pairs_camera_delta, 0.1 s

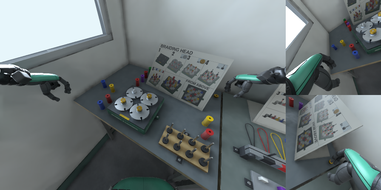R 479 -13 511, -1 72 70, -17 -69 70, 34, tips 15 22 124, 24 71 126, 6 71 125, -10 40 66, -21 39 59. L -380 -1 449, 1 71 70, -28 68 -68, 38, tips 15 -20 124, 24 -73 125, 6 -73 126, -10 -40 66, -21 -39 60. Base. Head 1 36. Camera 471, 0 -71 -71

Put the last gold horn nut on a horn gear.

R: position x=+7 y=-22 z=+53 rotation rx=+0.6 ry=-0.3 rz=-0.8 grip=-1 thumb thumb_x=+0 thumb_y=+0 thumb_z=+0 middle middle_x=+0 middle_y=+0 middle_z=+0 ring ring_x=+0 ring_y=+0 ring_z=+0 little little_x=+0 little_y=+0 little_z=+0 | L: position x=+0 y=+0 z=+0 rotation rx=+0.0 ry=+0.1 rz=+0.0 grip=+1 thumb thumb_x=+0 thumb_y=+0 thumb_z=+0 middle middle_x=+0 middle_y=+0 middle_z=+0 little little_x=+0 little_y=+0 little_z=+0 | base forward=+0 left=+0 turn_left=+0.0 | head pan=+0.2 tilt=+0.0
